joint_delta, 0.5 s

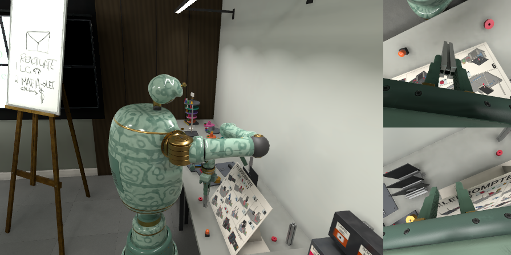R joints 97 26 -99 108 100 -115 -30, 506 -130 301, 43 -25 -87, -50 -86 0, 32. L joints 50 -5 -79 98 96 -135 85, 292 -96 154, 0 -1 -100, 83 56 -1, 22. Torso joints 383. Base. Camera -352 -987 919, 48 81 -35, 87 -50 4

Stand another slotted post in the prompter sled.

R499500500500499500500500 L553681555657635452429478 T501 B500500500
